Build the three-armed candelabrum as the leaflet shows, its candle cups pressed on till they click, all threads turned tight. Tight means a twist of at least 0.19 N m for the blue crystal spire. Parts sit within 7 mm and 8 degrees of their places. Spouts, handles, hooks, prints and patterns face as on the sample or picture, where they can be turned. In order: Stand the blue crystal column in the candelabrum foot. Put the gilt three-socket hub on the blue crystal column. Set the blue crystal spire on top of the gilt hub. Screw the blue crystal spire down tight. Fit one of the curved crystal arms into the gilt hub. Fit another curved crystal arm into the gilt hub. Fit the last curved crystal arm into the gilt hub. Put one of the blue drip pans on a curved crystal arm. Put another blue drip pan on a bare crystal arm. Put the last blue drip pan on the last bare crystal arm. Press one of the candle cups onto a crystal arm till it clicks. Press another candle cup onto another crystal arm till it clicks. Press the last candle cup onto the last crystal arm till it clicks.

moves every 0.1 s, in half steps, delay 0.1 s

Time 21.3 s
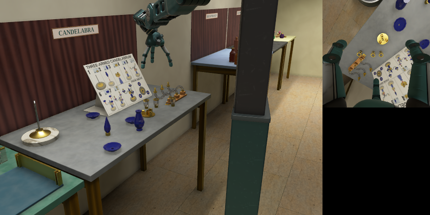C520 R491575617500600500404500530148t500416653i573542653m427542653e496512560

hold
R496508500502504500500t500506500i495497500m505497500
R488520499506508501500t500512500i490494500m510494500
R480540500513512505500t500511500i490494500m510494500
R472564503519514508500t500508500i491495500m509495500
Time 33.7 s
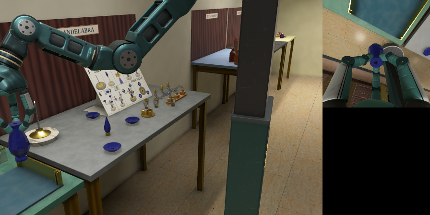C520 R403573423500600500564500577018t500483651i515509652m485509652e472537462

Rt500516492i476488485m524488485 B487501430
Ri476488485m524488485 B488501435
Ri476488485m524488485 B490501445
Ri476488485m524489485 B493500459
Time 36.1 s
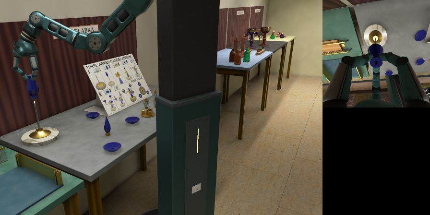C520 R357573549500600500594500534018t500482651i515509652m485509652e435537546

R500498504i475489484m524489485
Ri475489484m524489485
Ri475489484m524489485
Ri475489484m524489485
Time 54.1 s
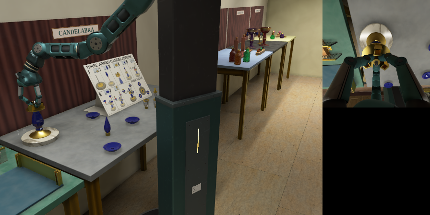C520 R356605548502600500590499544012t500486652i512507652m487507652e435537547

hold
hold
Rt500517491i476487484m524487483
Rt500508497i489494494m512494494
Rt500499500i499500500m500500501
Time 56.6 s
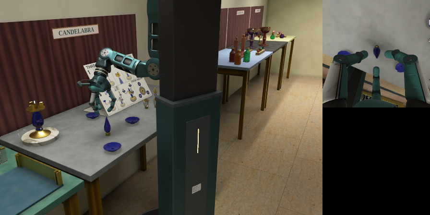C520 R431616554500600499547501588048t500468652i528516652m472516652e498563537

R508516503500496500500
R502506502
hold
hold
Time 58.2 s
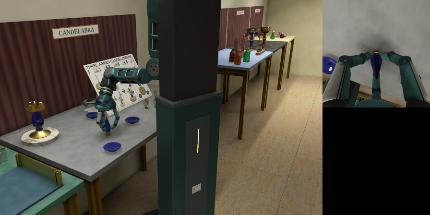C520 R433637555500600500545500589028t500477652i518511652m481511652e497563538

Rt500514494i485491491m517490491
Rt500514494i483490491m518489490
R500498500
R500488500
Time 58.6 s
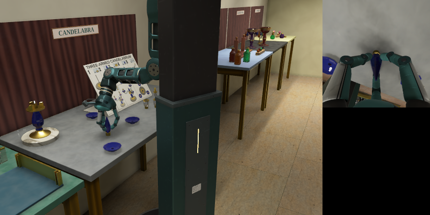C520 R433637555500600500545500589024t500480651i517510651m482511652e497563538

R496476500
R482460498
R461446496500498500500
R431430495500496500500
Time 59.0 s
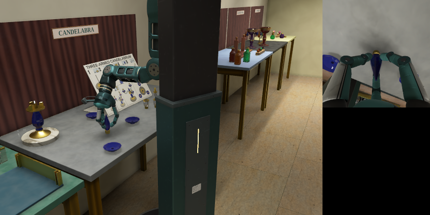C520 R431631554500600500545500589024t500480651i517510651m482511652e495563539

R405424493500494500500
R391422492500494500500
R387426491
R387428491498496500500
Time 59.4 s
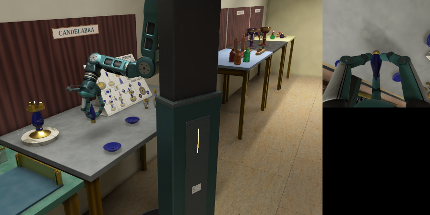C520 R412616553500600501541499591024t500480651i517510651m482511652e478561545

R386426489498494500500
R389426491500494500500
R389428491500494500500
R387428491500494502500
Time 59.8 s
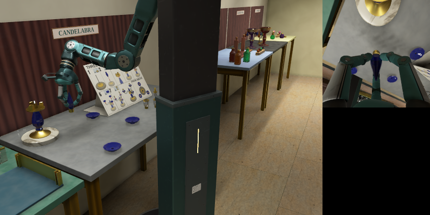C520 R389601551501600500538499592024t500480651i517510651m482511652e455552550

R387432491500494502500
R395440490
R407450493500496500500i484492491m519490490
R427472493i484492491m519490490
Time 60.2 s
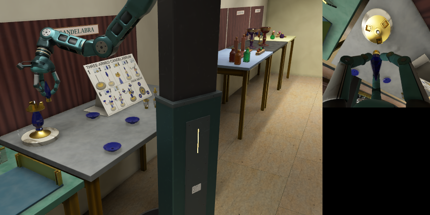C520 R366588549501600501535499594024t500480651i517510651m482511652e434535551

R445490497500498502500i484492491m519491490
R470504499500498502500i484492491m519491490
R486504499i484492492m519491490
Ri484492492m519491490
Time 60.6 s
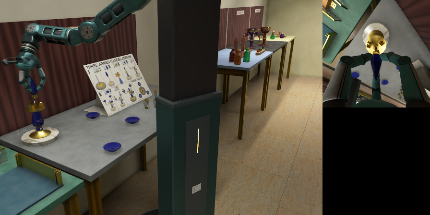C520 R356587548501600501533499594024t500480651i517510651m482510652e426525552

Ri484492492m519491490
Ri484492491m519491490
R500500500i484492491m519491490
Ri484493492m519491490
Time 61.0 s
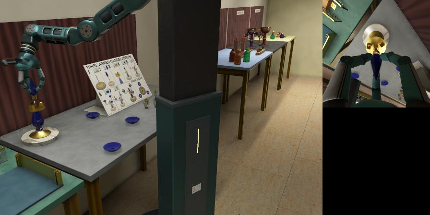C520 R356587548500600501533499594024t500480651i517510651m482510652e426526552

Ri484493492m519491490
Ri484493492m519491490
Ri484493492m519491490
Ri484493492m519491490
Ri484493492m519491490
Ri484493492m519491490
Ri484493492m519491490
Ri484493492m519491490
Ri484493492m519491490
R500502500498500500500i484493492m519491490
R500508500i484493492m519491490
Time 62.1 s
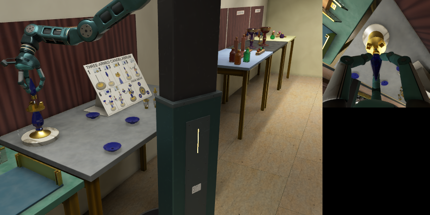C520 R356587548500600500533500594024t500480651i517510651m482510652e426525552

R500510500498500500500i484493492m519492490
R500510500i484493492m520492490
R500510500i484494492m520492490
R500510500i484494492m520492490
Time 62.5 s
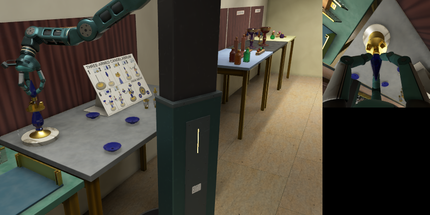C520 R356590548500600499533501594024t500480651i517510651m482510652e426525552

R500510500i484494492m520492490
R500510500i483494492m520492490
R500508500i483494492m520492490
Rt500513494i483494492m519492490
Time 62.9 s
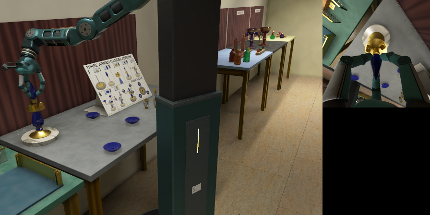C520 R355592548500600499533501594024t500480652i517510651m482510651e425524552

Ri483494492m520492490
R502506500i483494492m520492490
Ri483494492m520492490
R500500500i483494492m520492490
R502500500i483494492m520492490
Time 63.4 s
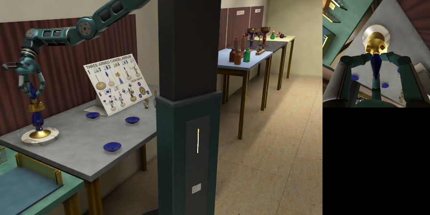C520 R355592548500600499533501594024t500480651i517510651m482510651e425523552

Ri483494492m520492490
Ri483494492m520492490
Ri483494492m520492490
Ri483494492m520493490
R502500500500504500500i483494492m520493490
R502500500500534500500i483494492m520493490
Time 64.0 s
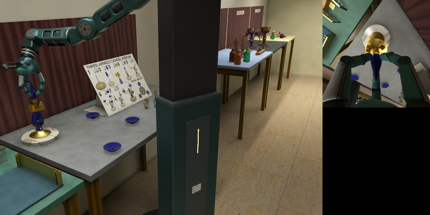C520 R355592548500600499533501594024t500480651i517510651m482510651e425524552

R502500500500572500500i483494492m520493490
R504500500500596500500i483494492m520493490
R504500500500606500500i483495492m520493490
R504500500500608500500i483494492m520493490
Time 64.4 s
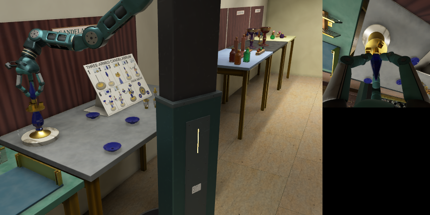C520 R355592548500600500575500566024t500480652i517510651m482510651e435537548

R502500500500608502500i483495492m520493490
R502500498500580502500i483495492m520493490
R502500498500538502500i483495492m520493490
Ri483495492m520493490
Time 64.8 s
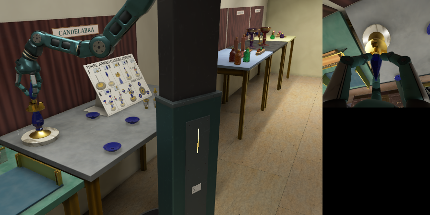C520 R355592548499600499600501509024t500480652i517510651m482510651e439541544

Ri483495492m520493490
Rt500512494i485495493m518493491
Rt500505498i493498498m509497497
Rt500499500i500500501m500500501
R502500500500498500500i501500500m499501500
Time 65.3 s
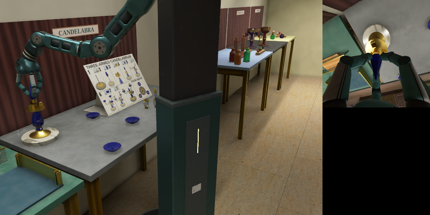C520 R355591548499600500600501508026t500479652i518510652m481511652e439541544

Rt500499500i501501500
Rt500499499i502501499m498501499
R500502498500498500500t500497500i503502500m497502500
R500500498507466493500t500496500i503502500m497502500
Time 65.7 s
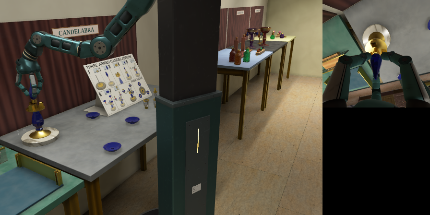C520 R356592548499600500600501509031t500476652i520511652m479512652e439541544

R500500496519422484500i502501500
R496498496524392480500t500499500i501501500
R495500494522384480500t500499500i502501500
R498498496516386480500m499501501
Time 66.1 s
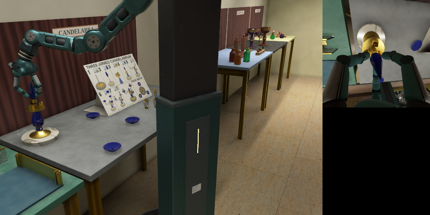C520 R356592548507598517572484567036t500474652i522513652m477513652e430532544

R500498498510390481500i502501501
R502498500507390485500t500499501
R504498500505384493500
R504500502502382500500
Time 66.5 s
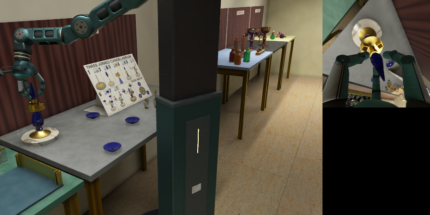C520 R356592548499596526501474596039t500472653i524514653m476514653e421519544

R504500502502380502500
R504498504502380502500
R504500502504380502500
R502500504504382502500
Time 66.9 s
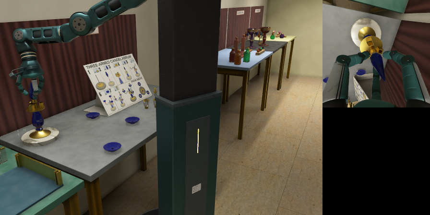C520 R356592548477596518429471564039t500472653i524514653m476514653e421518544

R502500502504382500500
R502500502504380500500
R500498502504380500500
R500500502504382500500
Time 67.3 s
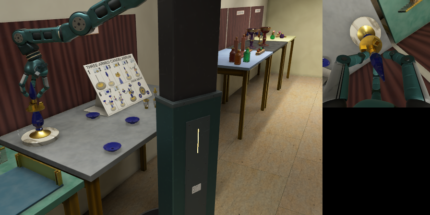C520 R356592548470596497405470489039t500472653i524514653m476514653e421519543

R498498502504382498500
R498500502504380498500
R496500502504380498500
R496502500504380498500
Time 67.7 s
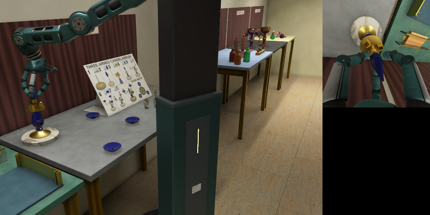C520 R356592548483596478446472421039t500472653i524514653m476514653e421518543

R496500500504380498500
R496498500502380498500
R496500500502382498500
R496500498500382498500
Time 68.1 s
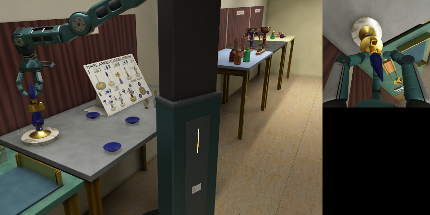C520 R355592548506597474523474406039t500472653i524514653m476514653e421518543

R498500498500380500500
R498500498500380502500
R500502498500380502500
R498500498500406500500
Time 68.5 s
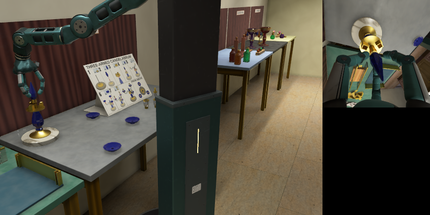C520 R355592548523597488586474456039t500472653i524514653m476514653e422521543

R498500500500452500500
hold
hold
hold
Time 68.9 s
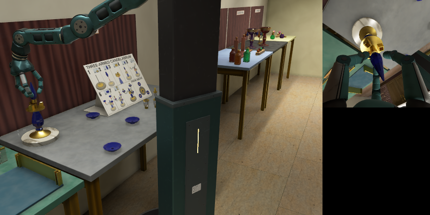C520 R355592548525597493593474475039t500472653i524514653m476514653e422521543

Rt500506500i495497500m505497500
R500500502500508500500
R502500504500548500500t500506500i495497500m505497500
R502500504500590500500t500506500i495497500m505497500
R504500504502614500500t500501500i495497500m503499500
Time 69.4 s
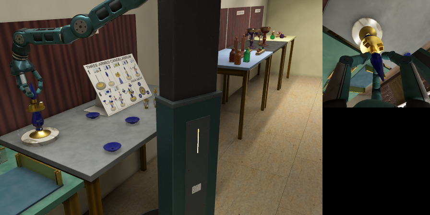C520 R355592548523597487586474456029t500477653i519511653m481511653e422521543

R504500504502618500500t500504498i497498498m504498498
R506500501500618500500t500508497i493496496m508495496
R506500501500618502500t500512495i489493493m513493493
R506500499500618502500t500512495i488493494m514492493
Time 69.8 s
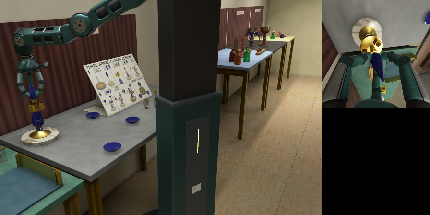C520 R355592548506597475525474407026t500478653i518510653m481511653e421519543

R506500499498620502500
R506498497496620502500
R506498497496620502500
R504498496496618502500
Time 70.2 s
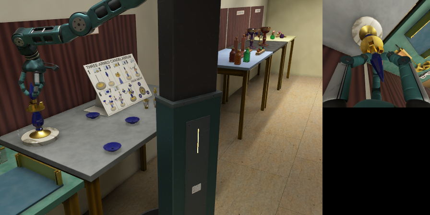C520 R356592549483596479447473420025t500479653i518510652m482511653e421519543

R504498496496618502500
R502498496496618502500
R502498496496616500500
R500498496494618501500
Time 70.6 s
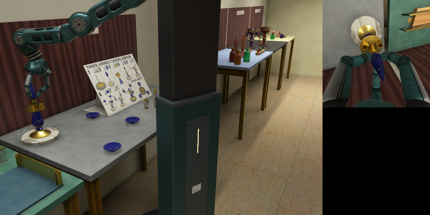C520 R356592548471596497405471486025t500479653i518510652m482511653e421518543

R498498496494618501500
R498498496496618500500
R498498496496618500500
R496498496496618500500
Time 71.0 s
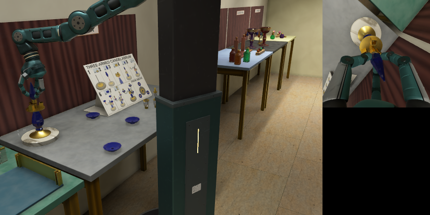C520 R356592548478596518427472562025t500479653i518510653m482510653e420518544

R494498499496618500500
R494498499498620498500
R494498501498620498500
R494498501498618500500
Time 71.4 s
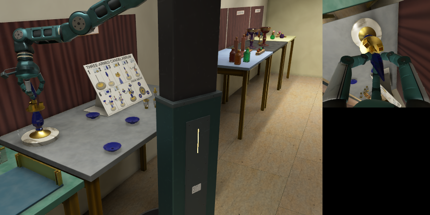C520 R356592548499596526497473596025t500479653i518510653m482510653e420517544

R496498502500618500500
R496498502500618500500
R496500504500620500500
R498500504500620500500
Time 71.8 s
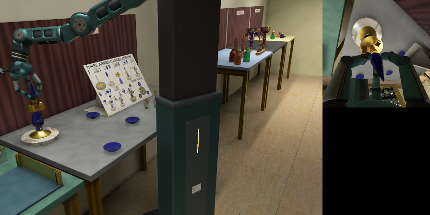C520 R355592548519597518570474566025t500479653i518510652m482510653e422520544

R498498504500610502500
R498498502500570502500
R500498500500530500500
R500498500
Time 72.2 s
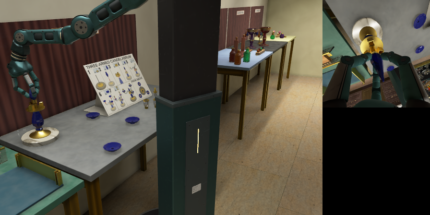C520 R355592548525597503596475512025t500479653i518510652m482510653e422521544

hold
hold
Rt500508496i490495495m510494495
R500498500500498500500t500503499i497498499m503498499
Rt500499500i501500500m499500500
